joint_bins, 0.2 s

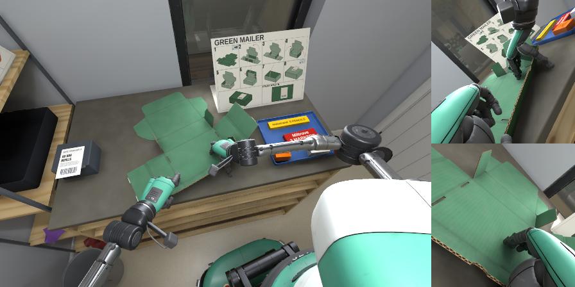R joints 79 27 -81 109 40 -82 69, 488 24 19, -3 -1 -100, 98 20 -3, 96, tips 15 -12 123, 21 104 125, 4 107 125, -12 107 121, -28 103 103. L joints 69 96 -79 134 88 -17 -10, 428 212 57, 26 -25 -93, -69 63 -36, 20, tips 16 -23 107, 17 -71 108, 6 -44 74, -10 -40 66, -22 -39 60. Torso joints 220. Base. Camera 174 176 679, 51 -21 -84, -38 -93 1

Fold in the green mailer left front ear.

128 128 128 128 128 128 128 255 128 128 128 128 128 128 128 128 128 128 128 128 128 128 128 125 116 127 111 154 128 93 52 128 128 128 128 128 128 128 128 128 128 128 128 128 128 128 128 128 128 128
